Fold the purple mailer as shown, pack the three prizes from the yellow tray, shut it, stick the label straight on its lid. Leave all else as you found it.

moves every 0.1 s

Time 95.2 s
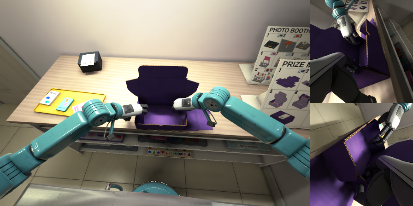C555 R531633340512589544401506514000t517536607i520550608m506545561e600585268 L477632329501594534408514463066t515494624i521413625m504413625e398595262 E505554

L499502508510514504500
L499502508510513506500m500500499
L500502508511513507500
L500502508512513507500m501501499
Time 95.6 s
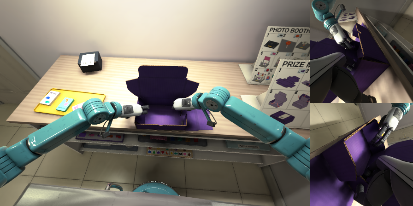C555 R531633340512589544401506514000t517536607i520550608m506545561e600585268 L477632333502588548402511485067t515494624i521412625m504413625e395591265 E505554

L500502508513512508500
L500502508513510508500m501500500
L500502506508506505500
Lm500499500
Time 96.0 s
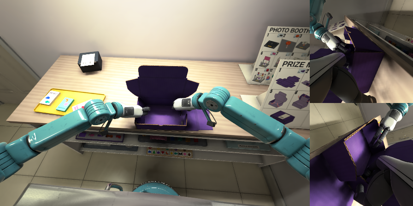C555 R531633340512589544401506514000t517536607i520550608m506545561e600585268 L477632336502579562400502500067t515494624i521412625m505413625e395590267 E505554

Li500502500
L500501501500500500500
Li500502501
Lt501492500i500500501m499507500
Lt503476500m499513501
Lt503474500m499509504
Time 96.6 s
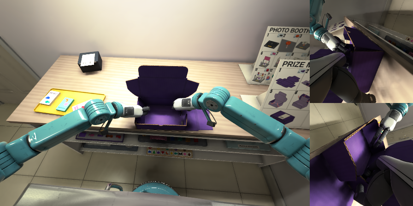C555 R531633340512589544401506514000t517536607i520550608m506545561e600585268 L477632336502578562400502501056t516486624i521411626m504418625e395590267 E505554

Lt503473498i500511500m499509503
Lt503474495i501516501m498510503
L499501501t503478494i502509502m498510502
Li502509501m499511501
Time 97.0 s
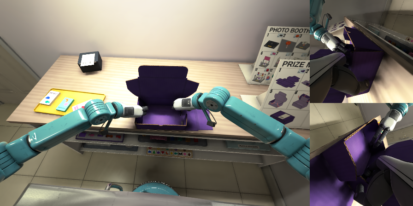C555 R531633340512589544401506514000t517536607i520550608m506545561e600585268 L477632336502578562400502501017t519456622i522423627m502426630e394590267 E505554

Lt502483493i502509501m501512499
Lt502478489i500510500
Lt503474486i498512499
Lt502473485i497515498
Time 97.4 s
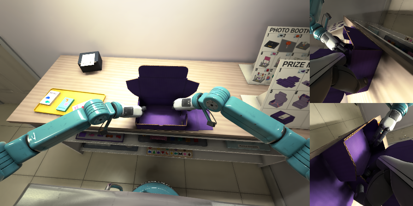C555 R531633340512589544401506514000t517536607i520550608m506545561e600585268 L477633336502578562400501501005t519451621i524431628m502431631e394589267 E505554

Lt502473484i497515497
Lt501473483
Lt499489495i498519495m502518493
L503500501500501498500t499491495i498529490m503523490
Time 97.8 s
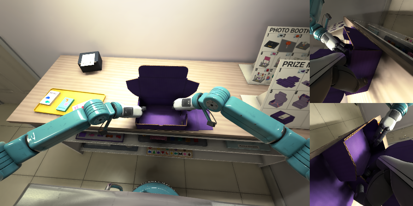C555 R531633340512589544401506514000t517536607i520550608m506545561e600585268 L477633336502579562400502501004t518452622i522433628m503432630e394589267 E505554

L503500501500502497500t502477486i497537485m503527487
L500500502500502497500t503468480i497536484m502524489
L498500502500502497500t504466478i497533485m500521490
L498500501500503497500t503468480
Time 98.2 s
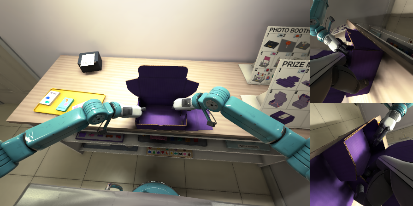C555 R531633340512589544401506514000t517536607i520550608m506545561e600585268 L477633336508578561400507505002t518454622i522437628m504436629e393588268 E505554

L497500502500503497500m499521491
L497500502500502496500
L498500502500501497500
L498500502500501498500
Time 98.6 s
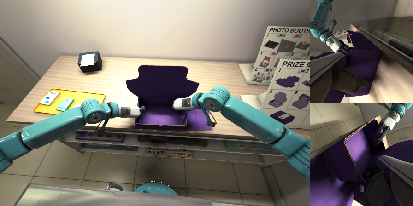C555 R531633340512589544401506514000t517536607i520550608m506545561e600585268 L477633336514578561401511508002t517453622i521437628m502436629e391585268 E505554

hold
hold
hold
L501500502501497504500t504474485i498529488m503518492
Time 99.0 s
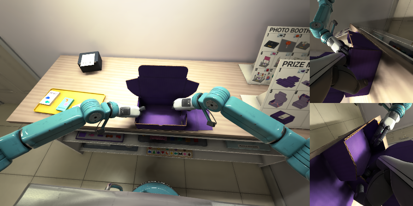C555 R531633340512589544401506514000t517536607i520550608m506545561e600585268 L477633336514578561401511509002t517453622i521437628m502436629e390585269 E505554

L504500503502495507500t504478488i499526490m503516493
L504501502502495506500t503480490i498523492m502515494
L503504501503496504500t501481491i494521493m501513495
L501507501504497502500t500481492i492518494
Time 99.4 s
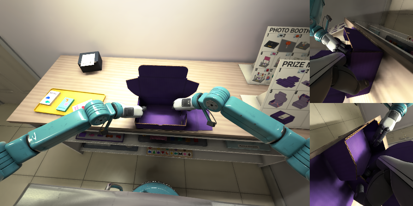C555 R531633340512589544401506514000t517536607i520550608m506545561e600585269 L478633337504576565400503503004t517457623i522439628m503438629e394589267 E505554

L501509501505498501500t502482492i497517494m501511496
L500511501505499501500m501510496
L500513501505500500500t504482492
L499515501505500500500i499515495
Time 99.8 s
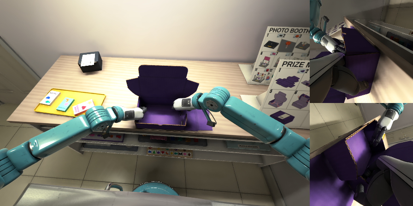C555 R531633341512589544401506514000t517536607i520550608m506545561e600585269 L478634337504570571400504502004t515458623i521441627m504439628e395592264 E505554

L499517501505500501500t502485495i499517494m501513494
L499519501505500501500
L498520501504500502500
L497521501503499502500
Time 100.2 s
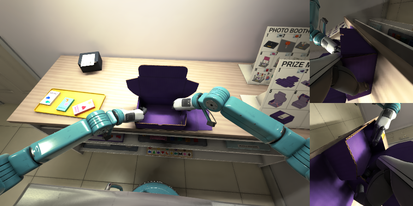C555 R531633341512589544401506514000t517536607i520550608m506545561e600585269 L479634337505566575400504502004t514462625i521444626m504442627e396594261 E505554

hold
hold
Li499513495
L496518502502501503500t503486496i499510497m500507497
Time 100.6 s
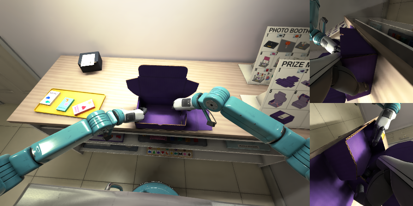C555 R531633341512589544401506514000t517536607i520550608m506545561e600585269 L479635337504567574400505502004t513462625i521444626m504442627e396594261 E505554

L498512503498501503500t501495499i500503499m500502499
L499506504494501502500t500501500i500499500m500499500
L501499505492500502500t501501500i500499500m500498500
L502494505492500501500t501501500i500498500m500498500
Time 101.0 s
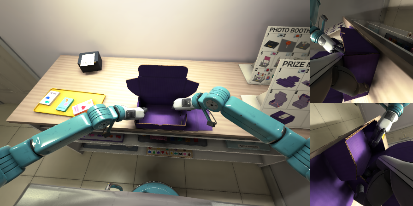C555 R531633340512589544401506514000t517536607i520550608m506545561e600585268 L479634337503575566400502502008t513464625i521442627m504441627e396592265 E505554

L503491504493501500500t500502500i500498500m500498500
L503492503493501500500t500504499i500495499m500495499
L502492502491500501500t501509498i500490498m500492499
L501491501489500501500t502515498i500485498m500488499
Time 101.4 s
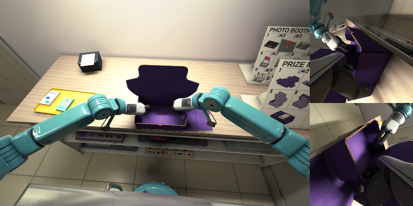C555 R531633340512589544401506514000t517536607i520550608m506545561e600585268 L480631338503581559400502503019t513469625i521436626m504436626e396589271 E505554

L498486502486500501500t502512499i499486497
L495482502482500501500t501506500i499490498m500495499
L496480501481500501500t500500501i500496499
L497480500481500501500i500503502
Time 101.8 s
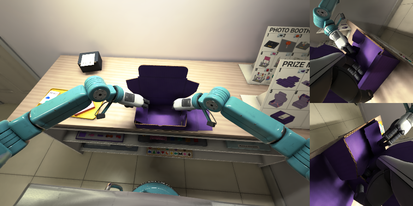C555 R531633340512589544401506514000t517536607i520550608m506545561e600585268 L478623337501594535400501502041t515480624i521421623m504427625e397583280 E505554

L498481499482500501500i501506502
L497483498483500501500
L491490495486500500500
L486497494491500500500i500501500
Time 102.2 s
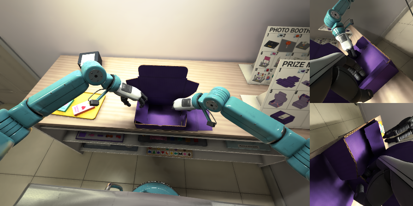C555 R531633340512589544401506514000t517536607i520550608m506545561e600585268 L475617334501599513400501502037t515479625i521427625m504427625e398578285 E505554

L489501496496500500500
hold
L500501500
hold
L501501501
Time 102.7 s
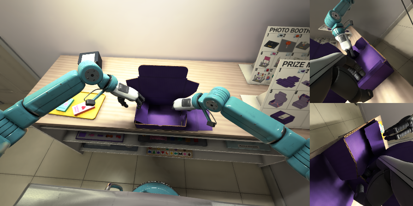C555 R531633340512589544401506514000t517536607i520550608m506545561e600585268 L474617333501599511400501502037t515479625i521427625m504427625e397578284 E505554

L509503502504500500500
L516506503508500500500
L514510503512499500500
L507513503514499500500
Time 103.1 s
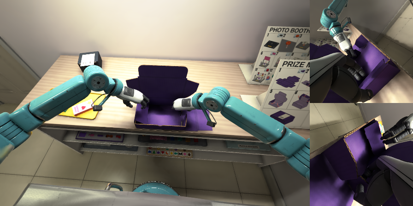C555 R531633340512589544401506514000t517536607i520550608m506545561e600585268 L479620334501597524400500502037t515479625i521427625m504427625e398580284 E505554

L503517503516500499500
L502519502517500499500
L500519502517500499500
L498519503516500499500
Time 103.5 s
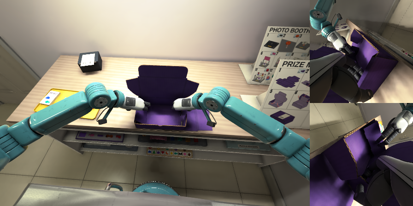C555 R531633340512589544401506514000t517536607i520550608m506545561e600585268 L479626336502590544400501502037t515479625i521427625m504427625e396584277 E505554

L496520504516500499500i500501500
L495520503514500500500
L495515503509500501500i500504500
Li500507500
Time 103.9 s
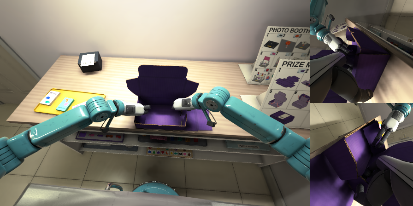C555 R531633340512589544401506514000t517536607i520550608m506545561e600585269 L479631337505579561400504503040t515479625i521423625m504427625e395588270 E505554

Li501508500m501501500
L494508503i501509500
Lt500497500i501503500m500500501
L494508503499500502500t500494500i500501500
L494508503499501501500
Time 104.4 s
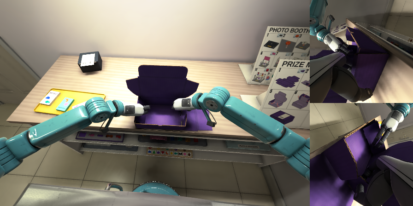C555 R531633340512589544401506514000t517536607i520550608m506545561e600585269 L479631337506578562400505504038t515475625i520420626m504425626e394588270 E505554

L494507503498501500500t500495500i501502500m500501500
L494507503498501499500t500495500i501501500
L495507503499501499500t500496500i501501500
L495506502499501500500t500496500i501500500
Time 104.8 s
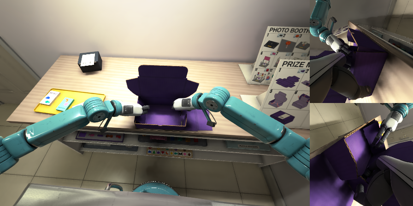C555 R531633340512589544401506514000t517536607i520550608m506545561e600585269 L479631337511578562401508507034t515470625i521418626m504424626e393586270 E505554

L495506502499502500500t500496500m501502500
L495505502499502499500t500496500i501500500m501502499
L496505502499502499500t500496500i501500500
L496505502498501499500t500496500i500500499m500502499
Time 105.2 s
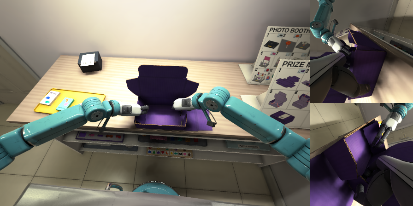C555 R531633340512589544401506514000t517536607i520550608m506545561e600585268 L478631338515578561401511510031t516465625i521416626m504422626e391584271 E505554

Lt500496500i500499500m500501500
L497504501499500501500t500496500m500501500
L498504501t500496500m501501500
Lt500496500i501500500
L498504501t500493497i500506500m501504499
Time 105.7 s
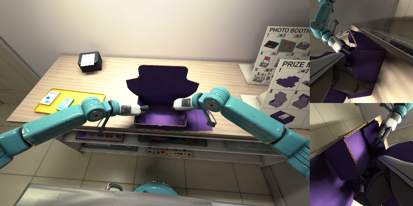C555 R531633340512589544401506514000t517536607i520550608m506545561e600585268 L478632338515578561401512510029t516461625i521414625m504420626e391584271 E505554

L497504501499501500500t502479490i500516499m500510498
L495505501499501499500t504467481i499526496m500515496
L494504501499501499500t505467481i500526496m501516496
L494503502499501499500i500526495m501516496
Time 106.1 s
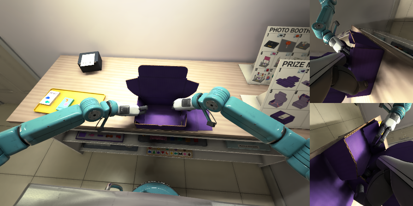C555 R531633340512589544401506514000t517536607i520550608m506545561e600585268 L477632338518577561402514511022t515456623i521417625m503421625e389582271 E505554

L495503502t505470483
hold
Lt505471483
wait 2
L496503501499500501500
hold
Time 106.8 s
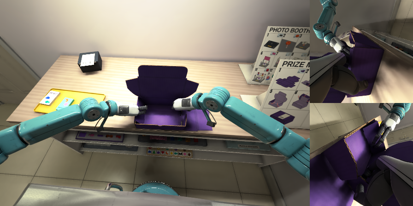C555 R531633340512589544401506514000t517536607i520550608m506545561e600585268 L477632338520577561402515512022t516456622i521417625m504421625e389582271 E505554

L495503502499500500500
L495503502499501500500
Lt505472484
hold
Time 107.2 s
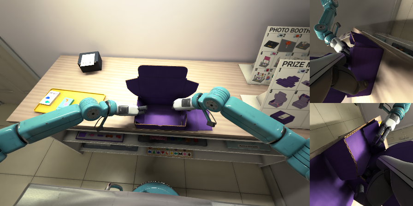C555 R531633340512589544401506514000t517536607i520550608m506545561e600585268 L477632338521577560402516514022t516455622i521417625m504421625e388581272 E505554

hold
L498503499499495506500
L499503499499491512500
L499503499499490513500
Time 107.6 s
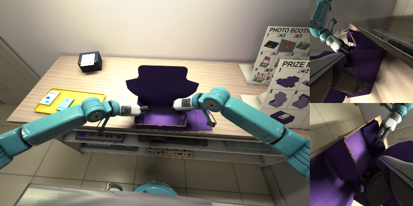C555 R531633340512589544401506514000t517536607i520550608m506545561e600585268 L477632337510578562400507507022t516457623i521418625m504422625e391584271 E505554

L498504500499491511500
L498504501499493509500
L497505501499494507500
Lt505469482i499522496
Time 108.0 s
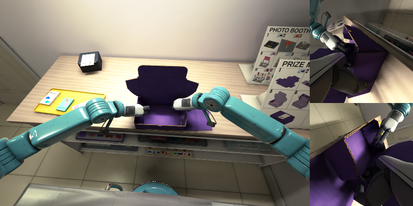C555 R531633340512589544401506514000t517536607i520550608m506545561e600585269 L478632337499578562400499500022t515458624i521419625m504423624e395588270 E505554

L496506502
hold
L496506502
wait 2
Lt505473486i500517498m501511498
L495507502t504480491i500511499m501508499
L495507502498499502500t503488495i500506500m500505500
L495508502498500501500t502491496i500504500m500504500
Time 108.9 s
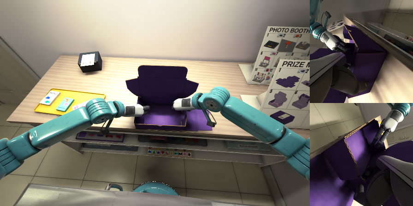C555 R531633340512589544401506514000t517536607i520550608m506545561e600585269 L478632337500578562400500500024t515459624i521419625m504423624e395588270 E505554

L495509502499500501500t502494498i500503501m500503500
L495510502499500501500t502496498i500502500m501503500
Lt502497499i500502500m501503500
L496509502498499502500t502498499i500502500m501503500
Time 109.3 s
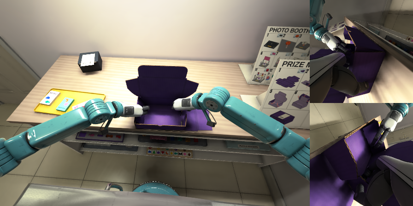C555 R531633340512589544401506514000t517536607i520550608m506545561e600585269 L477632337503578563400502501026t515459623i520416625m503421625e394588269 E505554

Lt501499500m501503500
Li501502500
Lt501499500i501501500m501502500
L497505502t500499500i500501500m500501500
L497502501497498503500t500500499i499500500m499500500
L499500501t500501500i500499500m500499500
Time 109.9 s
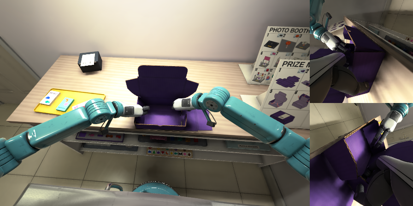C555 R531633340512589544401506514000t517536607i520550608m506545561e600585268 L477632337501579561400501500028t516460624i520414625m503419625e394588269 E505554

L500498502497499503500t500503500i500499500m500499500
L502496502497499502500t500503500i500499500m501499500
L504494502496500501500t500509500i500496500m500495500
L506494502495500500500t500517501i501493501m501493501
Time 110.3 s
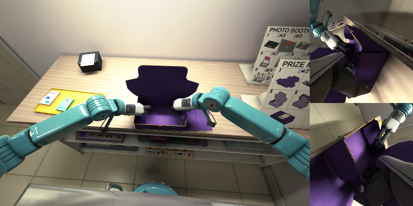C555 R531633340512589544401506514000t517536607i520550608m506545561e600585268 L478630337499581558400499500035t515464623i520411625m503417625e395587272 E505554

L507494502495500500500t500521501m501495500
L505497501496500500500i501498500m501499500
Lt500509500i501502500m500503500
Lt500504500i500503500m500504500
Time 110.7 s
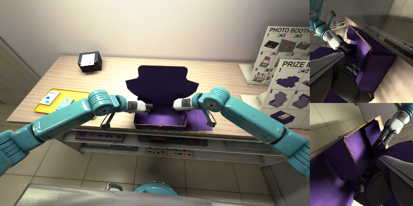C555 R531633340512589544401506514000t517536607i520550608m506545561e600585268 L480629337499584554400499500059t515484624i521407625m504413625e397587274 E505554

Li500504500m500504500
Li500504500m500504500
L496501501501501499500i500504500m500504500
L490500501502501498500i500504500m500504500
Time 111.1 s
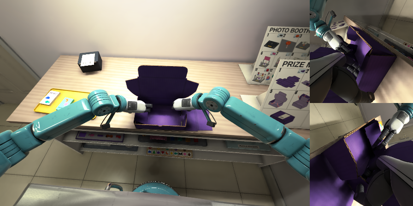C555 R531633340512589544401506514000t517536607i520550608m506545561e600585268 L480629337500584554400500500057t515485625i521410625m504418625e396587274 E505554

L487502501504501498500
L488506500505501499500i500503500m500503500
L492510500504500499500m500504500
L496513500503500500500
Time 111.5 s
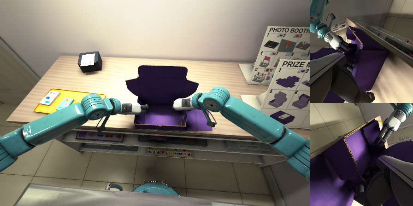C555 R531633340512589544401506514000t517536607i520550608m506545561e600585268 L476630337503580560400503502056t515485625i521411625m504417626e392586270 E505554

L498513500502500501500m501506499
Lm501507500
hold
Lm501508500
Li501499500m501501500
